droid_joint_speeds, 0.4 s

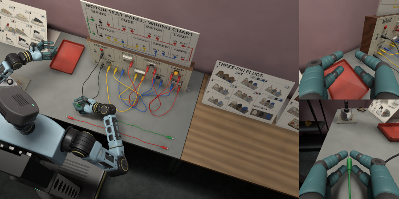R joints -9 35 -19 123 85 -64 26, 334 -33 54, 3 91 -42, 100 -4 0, 3, tips 18 -10 131, 19 9 131, -19 12 132, -19 -12 132. L joints 10 51 -11 124 57 -38 90, 553 178 210, 78 -55 -30, -57 -82 -1, 23, tips 19 19 131, 19 -19 131, -19 -20 131, -19 20 131. Torso joints 662. Base. Camera -168 -596 1682, 38 10 -92, 32 -95 2

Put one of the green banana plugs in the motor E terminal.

[0.21, -0.33, -0.18, 0.35, -1.05, 0.20, 1.09, 0.98, 0.000, 0.000, 0.000, 0.000, 0.000, 0.000, 0.000, -0.003, -0.002, 0.000, 0.003, -0.002, 0.00, 0.00, 0.00, 0.00, 0.00, 0.00, 0.00, 0.80, 0.000, 0.000, 0.000, 0.000, 0.000, 0.000, 0.000, 0.000, 0.000, 0.000, 0.000, 0.000, 0.000, 0.000, 0.000, 0.000]
